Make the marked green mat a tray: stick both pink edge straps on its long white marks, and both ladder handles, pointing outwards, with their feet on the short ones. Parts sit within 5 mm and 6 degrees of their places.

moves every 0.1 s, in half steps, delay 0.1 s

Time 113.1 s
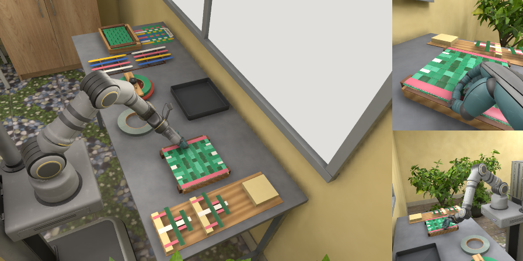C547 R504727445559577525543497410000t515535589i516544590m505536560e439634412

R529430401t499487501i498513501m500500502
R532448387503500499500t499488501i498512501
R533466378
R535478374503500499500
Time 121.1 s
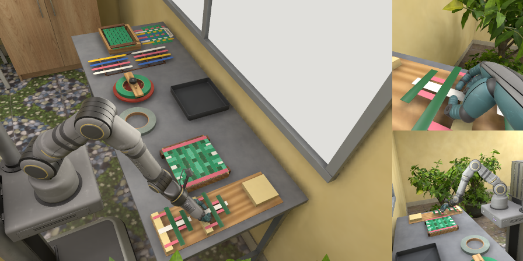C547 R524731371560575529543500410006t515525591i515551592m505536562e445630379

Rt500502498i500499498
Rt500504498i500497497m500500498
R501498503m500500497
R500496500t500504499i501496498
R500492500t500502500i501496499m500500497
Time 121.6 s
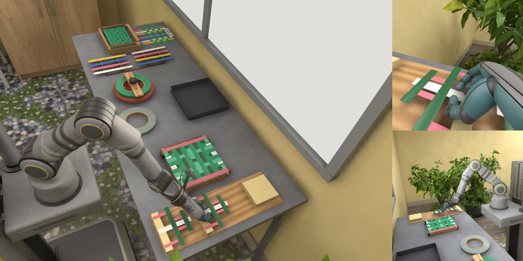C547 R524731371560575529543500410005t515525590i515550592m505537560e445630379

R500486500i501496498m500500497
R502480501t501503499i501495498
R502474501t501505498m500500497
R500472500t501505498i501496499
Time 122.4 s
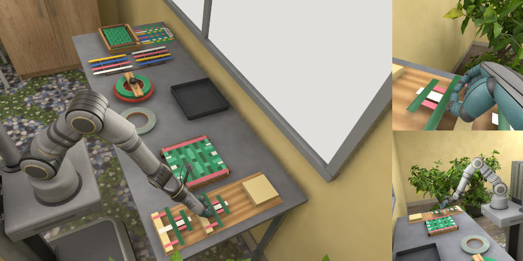C547 R524724371560574529543500410000t515531590i516544592m505536561e441625380

Rt500505500
Rt499505500i500499500
Rt500502499i501498499
R500502500t500499499i500499499
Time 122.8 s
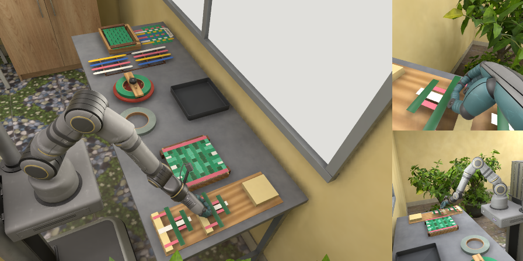C547 R524724371560575529543500410000t515534591i516544592m505536562e440625381

R500508500t500493499i499506499
R500512500t499488501i498513500
R503514499t499488500i498514500
hold
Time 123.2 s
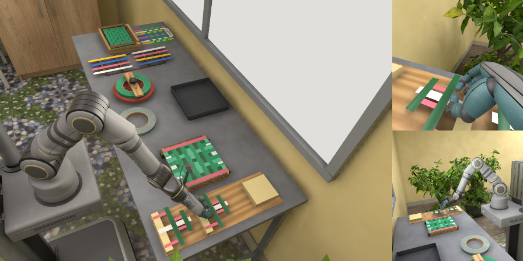C547 R524725371560575529543500410005t514526591i515551591m505537562e441626380

hold
R500500500
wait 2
R500502500
R500510500
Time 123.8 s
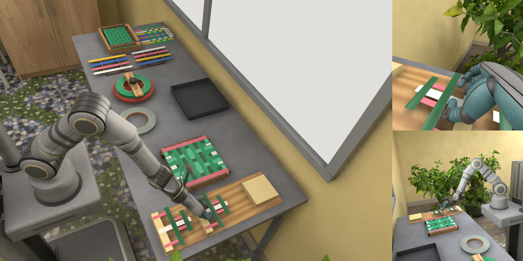C547 R524726371560575529543500410014t514520591i514558591m505537562e442627380

R500518500501500498500t500502500i500498500
R502524501t500503499i500498499m500500499
R502522501t500502500i500499500m499500500
R502516501i500498500m500500499
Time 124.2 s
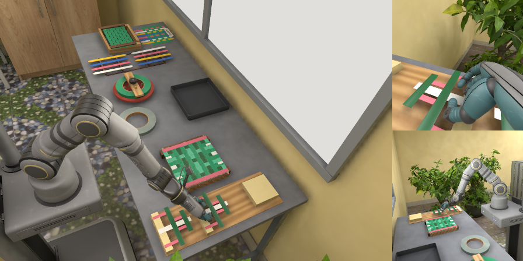C547 R524729371561574529543500410013t514522590i514557591m505537562e444628380

R500510500t501500500i500500501m500500501
R500506500t500501499i500498499m501500500
Rt501500500i500501500m500500501
hold
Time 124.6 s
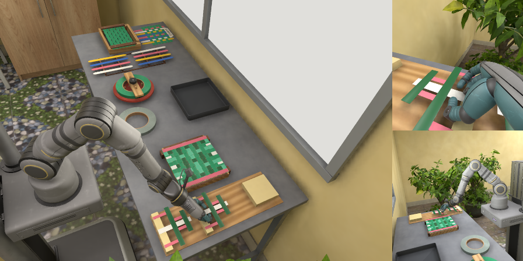C547 R524731371561574529543500410011t514523590i514556592m505536562e445630379

Rt500502501i500498501
Rt500504500i500495500
Rt500505500
Ri501495500
Rt500497500i501495500
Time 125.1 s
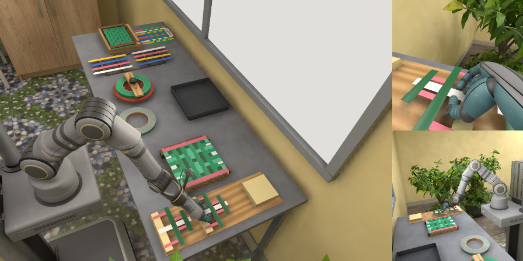C547 R524731371561574529543500410006t515526591i515553592m505536563e445630379

Ri501497500
Rt500500499i500499499m500500499
Rt500503499i500498498m500500498
Rt500504499m500500497
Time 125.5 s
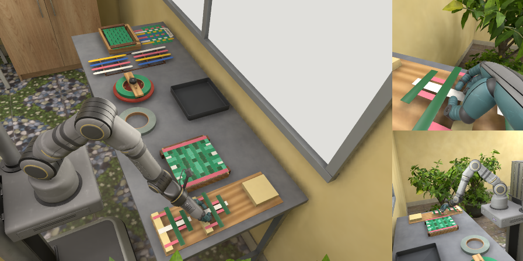C547 R524731371561574529543500410007t515524590i516550592m505536563e445630379

Rt500504499i500496499
Ri501495498m500500497
Rt500502499i500497499
Rm500500497
hold
Rt501503499i501496498m500500498
Rm500500498
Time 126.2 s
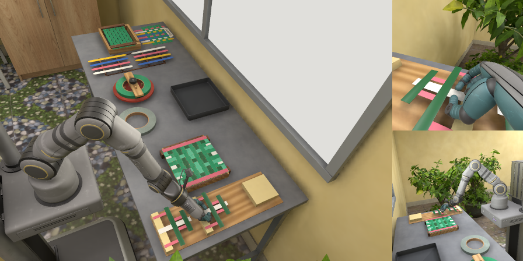C547 R524731371561574529543500410005t515526590i515550592m505537556e445630379

Rt500504499i501495498m500500498
Ri501496498m500500498
Ri501495498m500501499
Rt500507497i501493496m500501499
R500498500t500505498i500494497m500501499
Rt500504499i500495498
R500496500t500505498i501494497m500500499
R500494500t500504498i501495497
hold
R500494500t501505498i501494497
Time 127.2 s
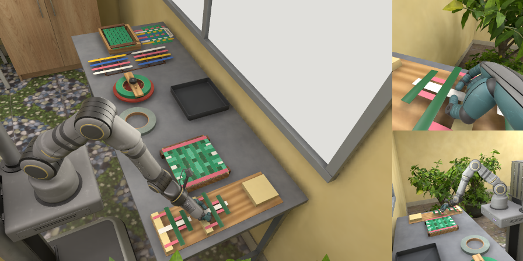C547 R524731371560574529543500410005t514526591i515550592m505538553e445630379

Rt501506497i501493496
Rt501507497i501492496
Rt500504498i501495497
Ri501495498
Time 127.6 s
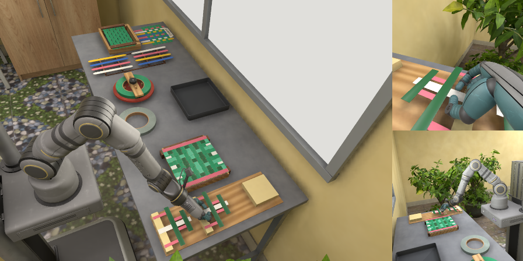C547 R524730371561574529543500410005t514526591i515550592m505538553e445629379

hold
hold
R500494500
R500490500t501504499i501496498
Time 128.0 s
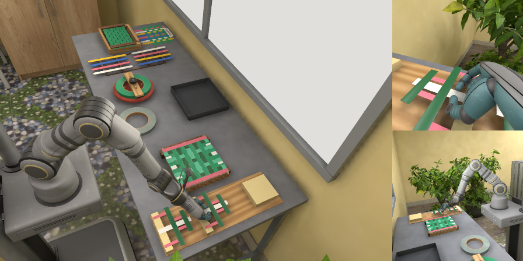C547 R524730371561574529543500410006t514526591i515550592m505538553e445629379

R500482500m500500501
R500476500t501503499
R502472501i500497498
R502470501t500503498m500500501
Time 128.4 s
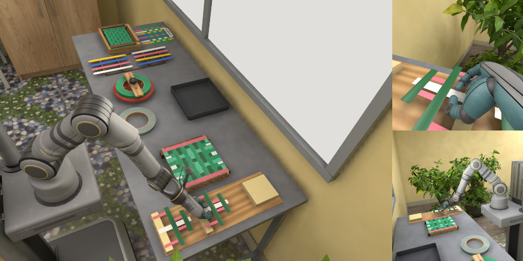C547 R524728371561574529543500410006t515525591i516550592m505538554e443628380

R500480500
hold
Rm500500501
hold
